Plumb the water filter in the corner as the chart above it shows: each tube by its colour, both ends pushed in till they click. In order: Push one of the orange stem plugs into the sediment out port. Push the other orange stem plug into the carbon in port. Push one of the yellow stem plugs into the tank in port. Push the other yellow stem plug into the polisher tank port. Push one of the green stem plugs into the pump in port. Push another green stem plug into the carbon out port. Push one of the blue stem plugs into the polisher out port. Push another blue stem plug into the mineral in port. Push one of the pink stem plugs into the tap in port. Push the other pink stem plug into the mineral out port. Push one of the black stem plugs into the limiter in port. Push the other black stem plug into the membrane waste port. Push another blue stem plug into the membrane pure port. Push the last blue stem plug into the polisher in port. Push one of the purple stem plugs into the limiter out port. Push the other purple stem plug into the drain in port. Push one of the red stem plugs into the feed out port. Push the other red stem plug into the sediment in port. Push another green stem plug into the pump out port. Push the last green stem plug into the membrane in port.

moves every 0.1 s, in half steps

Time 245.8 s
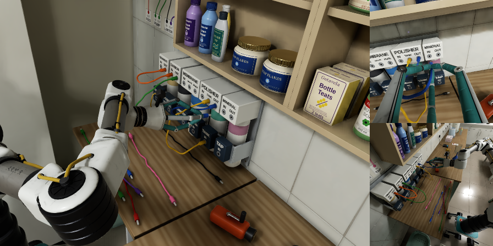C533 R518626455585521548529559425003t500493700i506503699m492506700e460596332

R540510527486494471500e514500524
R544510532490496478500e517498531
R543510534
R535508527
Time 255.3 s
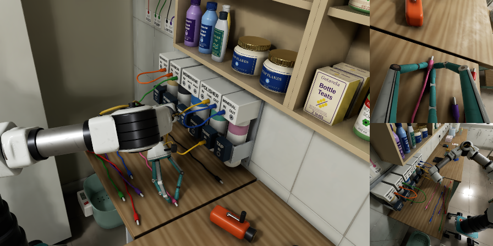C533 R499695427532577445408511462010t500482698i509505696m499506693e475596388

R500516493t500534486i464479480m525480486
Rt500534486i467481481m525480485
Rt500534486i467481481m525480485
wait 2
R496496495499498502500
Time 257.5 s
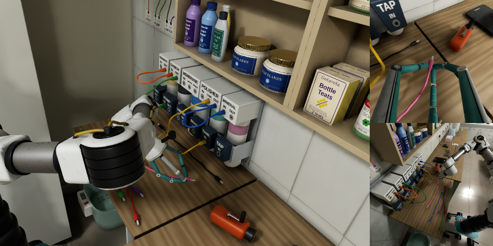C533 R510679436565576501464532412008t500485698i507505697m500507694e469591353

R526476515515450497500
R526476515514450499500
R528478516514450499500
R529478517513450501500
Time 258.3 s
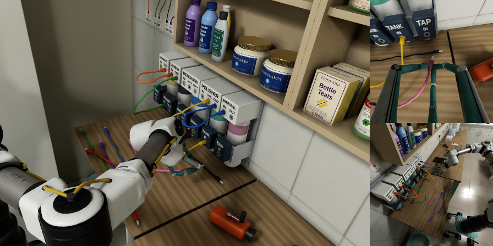C533 R519673444551574544512545411008t500485698i507505697m500507694e459603328

R538482522514460504500t500531487i467481481m525479484e492536482
R543486522512466503500t500529488i469482482m523480485
R545486526511470502500t500525490i473484485m519482488
R549490531t500522492i477486488m514484491
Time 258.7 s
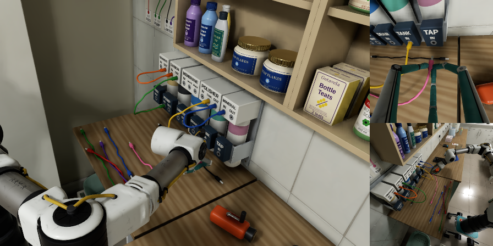C533 R525671448539571558528551419008t500485698i507505697m501507694e459608326

R547492534
R535494527
R520498518
hold
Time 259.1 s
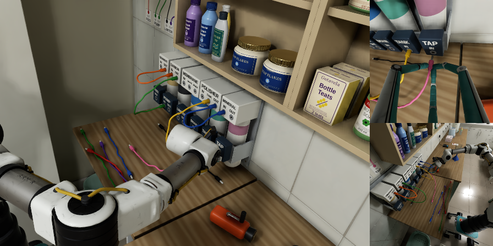C533 R531670453536571561532552421008t500485698i507505697m500507694e462607331

hold
hold
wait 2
R500496507499504502500
R503494511498506503500
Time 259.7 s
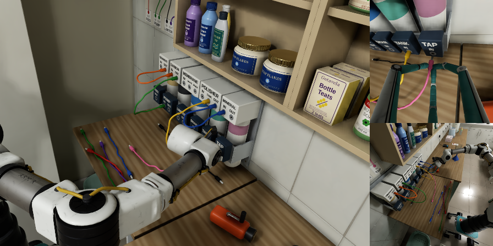C533 R532670453536570561532552421008t500485698i507505697m500507694e462607332

R507494516498508503500
R510494515
R509496512
R508496509
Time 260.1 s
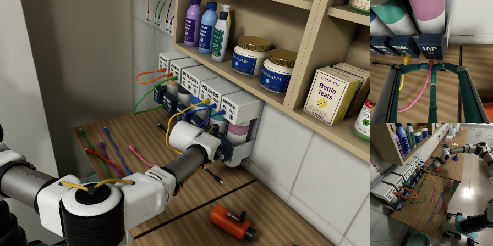C533 R534670455537571559528552419008t500485698i507505697m500507694e464606335

R505496507
R504496505t500524491i475486487m517483490
Rt500527489i471483484m521480487
Rt500530487i468481481m525478484
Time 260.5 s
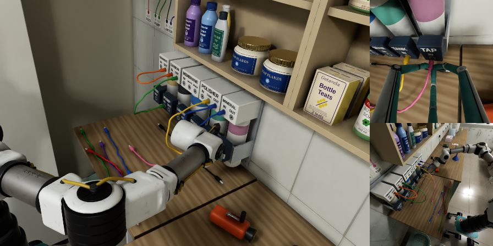C533 R534670456537572559528552419008t500485698i507506697m500507694e464606336

Rt500532486i466480479m527477482
hold
R502498504t500531487
R508498507
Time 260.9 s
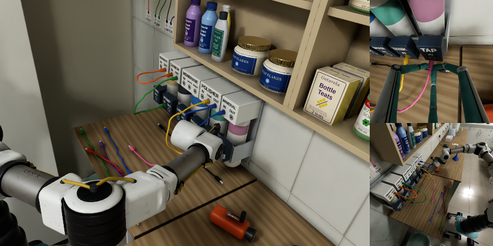C533 R535670456537572559528552419008t500486697i507506697m501508693e464606336

R513498510i467479480m525478484
R516498512t500531486m524478484
R520496514
R523498516
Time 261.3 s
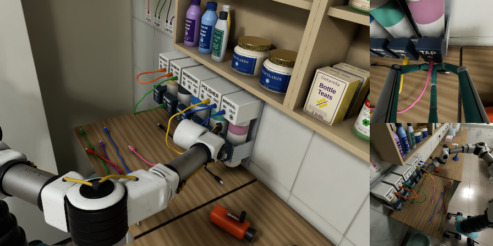C533 R536670457537572559528552419008t500487697i506507697m501509693e465606338

R525498517t500530487e513496521
R524500514t500530487
R514500508
R505500503
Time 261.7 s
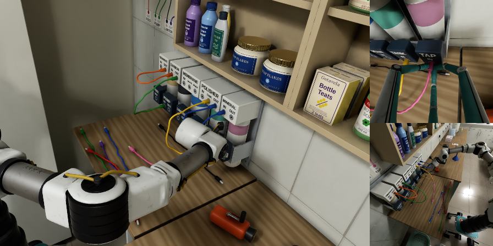C533 R537670458537572559528552419008t500487696i506507697m501509693e466605340

R498500499
R493500496
R491500495
hold
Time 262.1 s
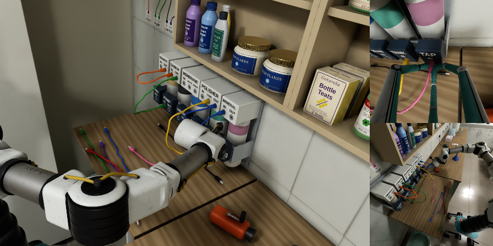C533 R537670458537571559528552420008t500487697i507506697m501508693e466605338

R493498496498500499500
R494498499
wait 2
Rt500516494i482489491m512488493
Rt500499500i499500500m500500501
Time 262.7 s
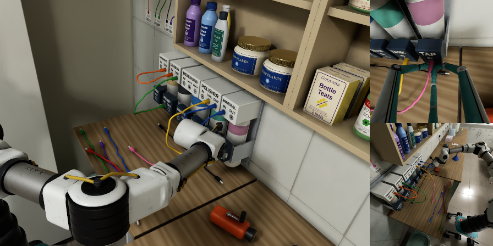C533 R537670457538572559528552419009t500486697i508506697m502508693e465605338

Ri501501500m499500500
R496496500t500499500i501501500m499501500
Rm498500500
Rt500499500i500501500m498500500
hold
Rt500500499
R496496500
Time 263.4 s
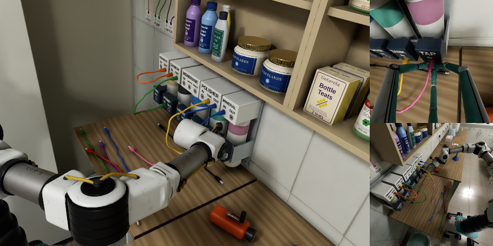C533 R536670457537572559528551419014t500482697i510508698m498510694e465605338

R492496498
R485488489
R474474473
R454464455498494499500t500499501i503501500m496501501
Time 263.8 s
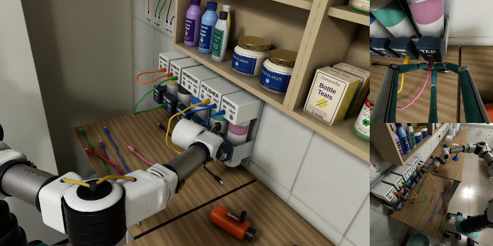C533 R534668455537572559528551419014t500483696i510508698m498510694e464605336

R429462436493482496500t500498502i506502501m490501503
R408466424488470493500t500498502i506502501m488501504
R399470419484460491500t500498501i505502501m490501503
R399474423483454493500t500498501i503501501m494500502
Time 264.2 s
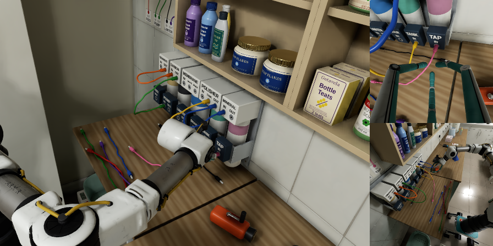C533 R521663443531574560542545422026t500480699i517510699m485511698e456608323

R406476430483450493500m496500502
R413480443484450491500
R419484460485448489500
R422492483487448490500
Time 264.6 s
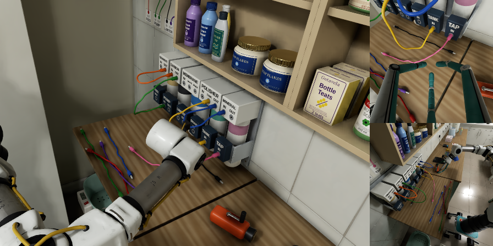C533 R507661434519578560565536433030t500479699i518511699m482511700e449613315

R426500504489448491500
R429508524491450492500
R433514540492450491500
R435518553493450492500
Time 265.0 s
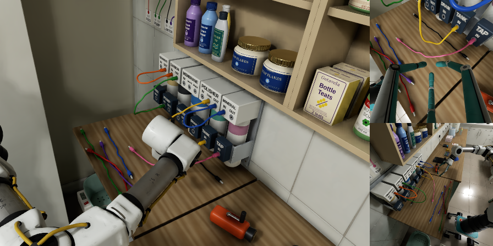C533 R495663438507580559582529451030t500479699i518511699m482511700e450613315

R436520563494448490500
R438522568496448491500
R438522568498448492500
R438522568501448491500
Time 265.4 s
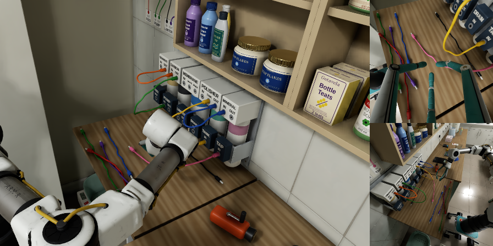C533 R485666448494582557594524476030t500479699i518511699m482511700e456611323

R438522568502448492500
R435524569502448492500
R434524570505450491500
R432524574507450492500e538474566
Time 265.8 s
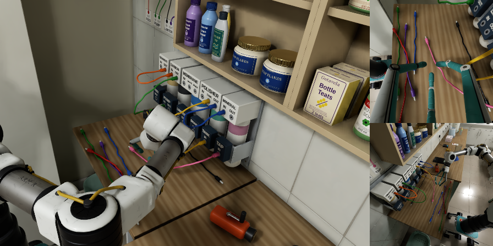C533 R475671459482581555598520503030t500479699i518511699m482511700e463610332

R431526576507450492500
R429526579508450493500
R425530582508450493500
R431538587510450494500
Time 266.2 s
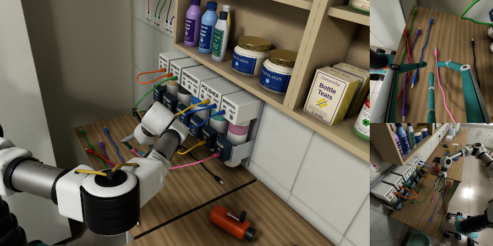C533 R463675471470580551594515531030t500479699i518511699m482511700e469607345

R447544592513450494500e538526603
R470552589512458495500
R491550576511470497500
R503540555
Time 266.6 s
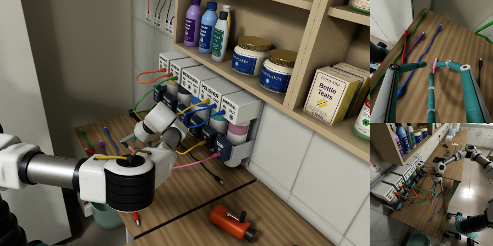C533 R458683485460578548585511552030t500479699i518511699m482511700e475611361

R506524534
R503510518
hold
hold
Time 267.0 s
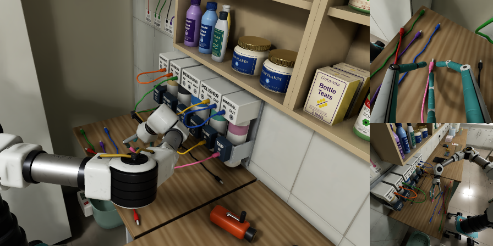C533 R459685488460578549584510553030t500479699i518511699m482511700e476613365

hold
hold
R495512509
R494528518
R493542524
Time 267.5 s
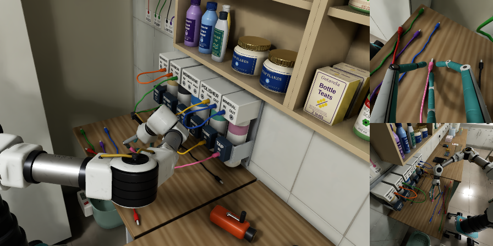C533 R459688489460578549584510553030t500479699i518511699m482511700e476614366

R494548527
R494546522
R496542514t500502500i498499500m502499500
R494534506t500503499i495497499m501498500
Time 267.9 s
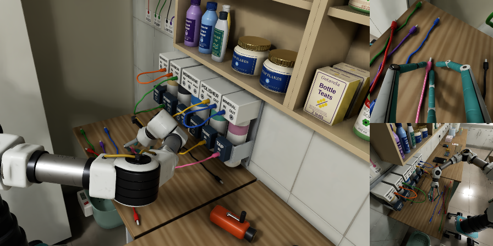C533 R459694492460578549584510553020t500480699i517510699m493506696e477618370

R494530503t500511497i486492496m506495499
Rt500523492i473484488m516488493
Rt500534486i463479479m526481485
Rt500533486i467481480m525480484
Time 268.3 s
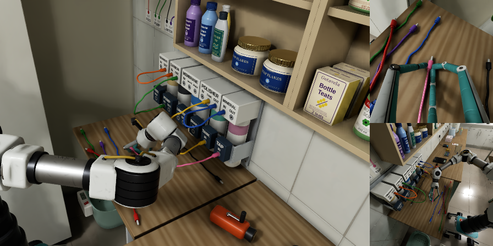C533 R458695492459577549584511553007t500483697i507504696m501505693e477619371

Rt500533487i466481480m526479484
hold
hold
R497490501e500486493
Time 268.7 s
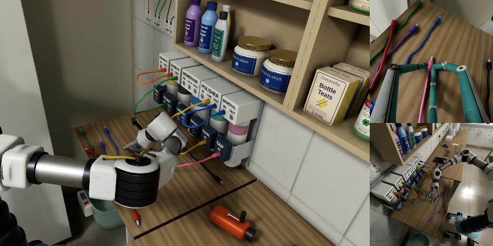C533 R458695492459577549584511553007t500484697i507504696m501505693e477619371

R499464497499504497500
R505436484499514497500
R513412466501524498500t500529489i469482483m522481487
R527408437500532500500t500522493i477487489m514485493
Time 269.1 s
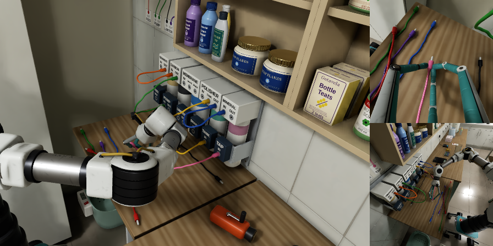C533 R460687490464578552588510546008t500485697i507505697m501506694e476614367

R543412417500540500500m514485492e468460383
R553416404500544500500e458462372
R554418397500548500500t500522492
R553420399500550500500t500524491i475485487m517483490
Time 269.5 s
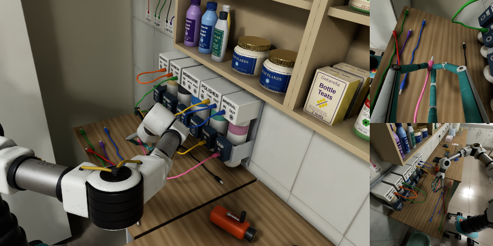C533 R469673475478577559597510524008t500484698i507505697m500507694e470607348

R550424404499550502500
R549426411499550502500t500527489i471483484m521481487
R546424416499552502500t500531487i468481481m524479484
R544422419500552500500t500532486i466480479m526478483
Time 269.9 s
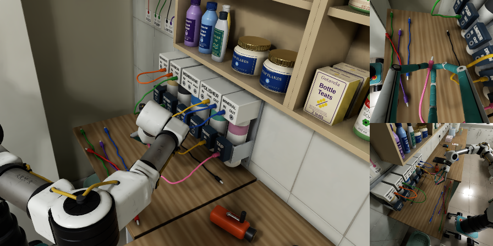C533 R478662461494577563599511496008t500485697i507505697m501507694e461606331

R540420422500552500500
R541420424498550499500e451502437
R540420426498550499500
R539420428498552499500
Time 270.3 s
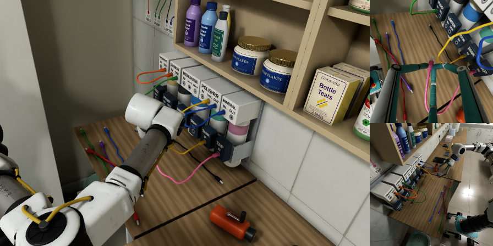C533 R486650449512577562594511469008t500485697i507505697m501507694e453606320

R541420429500552500500
R543418430500552500500
R545422434500552500500
R546428448498550499500
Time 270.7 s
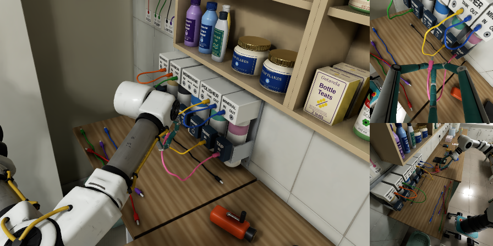C533 R495637437529577557582511444008t500485697i507505697m501507694e449607315

R550440464498546499500t500528488i469481482m522480486
R554454487498542499500t500523492i475485487m516483491
R559466506500538500500t500522492i477486488m514484492
R561478526500536500500e526450543
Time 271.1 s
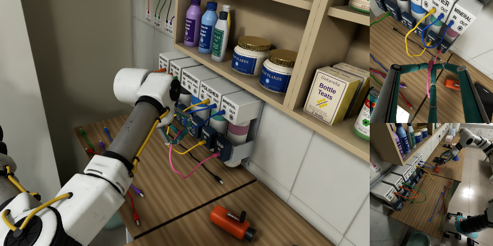C533 R505630434541577549567511427008t500485697i508505697m501507694e450603318

R568488539500536500500t500522492
R572494551498534499500
R574496556499534497500
R576496560499530497500
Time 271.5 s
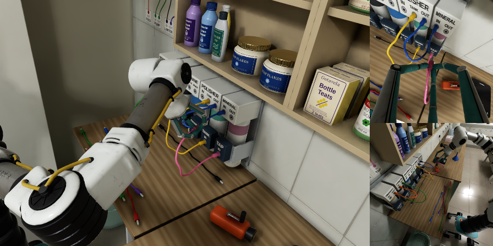C533 R517630441549578540552511415008t500485697i507505697m501507694e456594327

R577498558501528498500
R577496558501526498500e532458581
R575498557501522498500
R570496552
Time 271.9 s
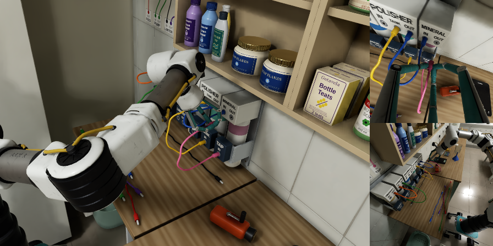C533 R530630449554578533540511409008t500485697i507505697m501507694e462586341

R558496543
R541496528
R522496517
hold
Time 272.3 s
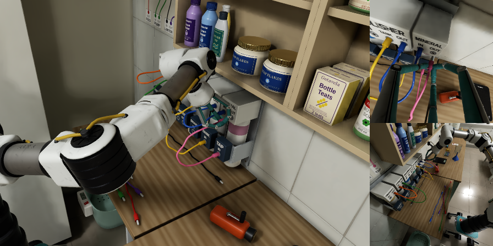C533 R537630454554577532539511408008t500485697i507505697m501507694e465585348

hold
hold
hold
hold
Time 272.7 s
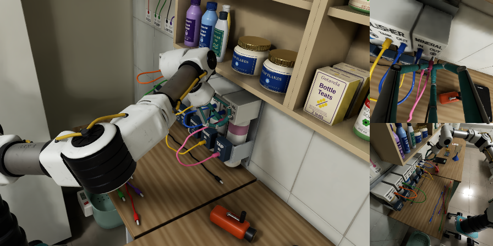C533 R537630454555577532539511408008t500485697i507505697m500507694e465585349

hold
hold
hold
R501496505500504500500
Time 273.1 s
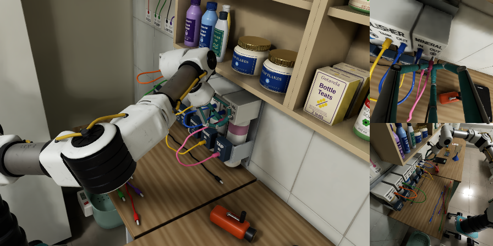C533 R537630454555577532539511408008t500485697i507505697m500507694e465585349

R506496510500506500500
R510496515
R511498513498504499500
R512498511
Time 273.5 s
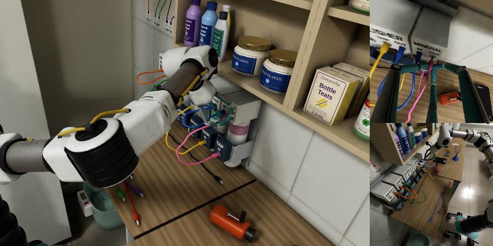C533 R539630456556577531536511407008t500485697i507505697m500507694e465584351

R509498508
R506498506
Rt500525490i473484485m519482488
R503498502t500529488i470482482m523480485
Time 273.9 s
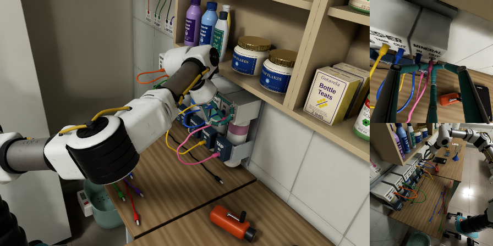C533 R540630457556577530536510407008t500485697i507505697m501507694e466583353

Rt500532486i466479479m526477482
hold
hold
Rt500531487
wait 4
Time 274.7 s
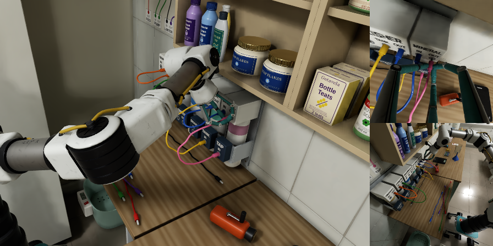C533 R540629457556577530536511407008t500485697i507505697m501507694e466583353

R504498505
R508498509
R514498512m525478483
R518498513
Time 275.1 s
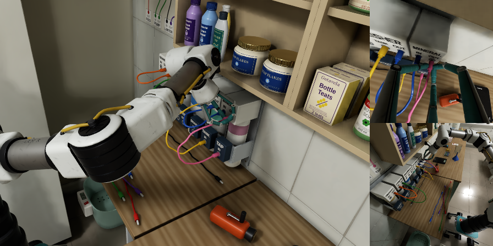C533 R541630458556577530536510407008t500486697i507506697m501507694e466583354

R522498515
R525498517
R526500515
R519498511
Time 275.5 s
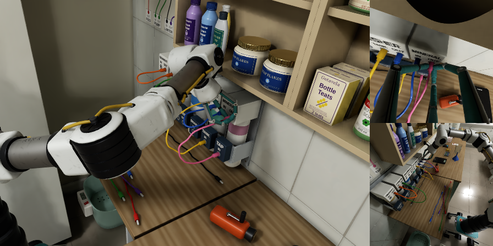C533 R543629459556577530536511407007t500487696i506506697m500508694e467583356

R511500504
R498504496
R492504493
R488504493
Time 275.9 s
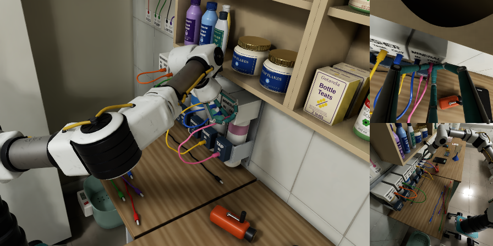C533 R543629459556577531536511407007t500487696i507506697m501508694e467583356

R488504493
hold
R490502497499500502500
R490502497
hold
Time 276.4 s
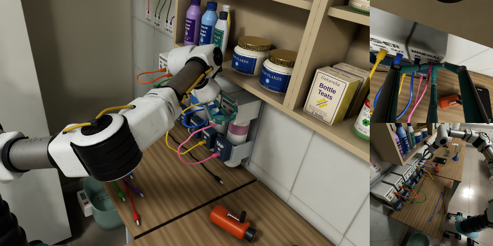C533 R543629458556577531535511407008t500487696i508505697m503507693e467584355

hold
R492500498t500515495i481489491m512488493
R494496499t500501500i499500500m500500501
R492496498t500499500i501501500m499501500
R489494496t500499499m498501500e497498494
